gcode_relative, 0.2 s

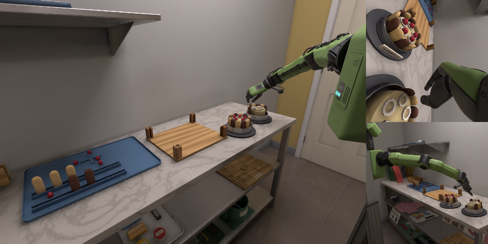R 348 -767 955, 28 -51 -81, 87 50 -1, 6, tips 15 32 124, 16 62 125, 7 44 74, -10 40 66. Base. Camera 299 506 1323, 36 -85 -39, -92 -38 -3

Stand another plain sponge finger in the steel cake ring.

G91 G1 X0.0 Y0.0 Z0.0 A0.0 B0.0 C0.0 S6.4
M100 (base) 1.1 0.0 0.2
